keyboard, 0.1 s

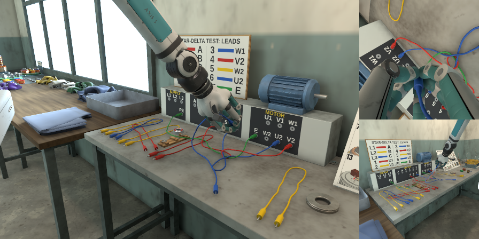R 159 265 759, 61 75 24, -51 14 85, 6, tips 0 -12 143, 10 -3 146, 6 8 143, -7 9 143, -12 -2 145. Camera 403, 0 31 95, 100 1 0

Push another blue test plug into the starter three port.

> d1 f1 w9 k2 q4 l4 z3
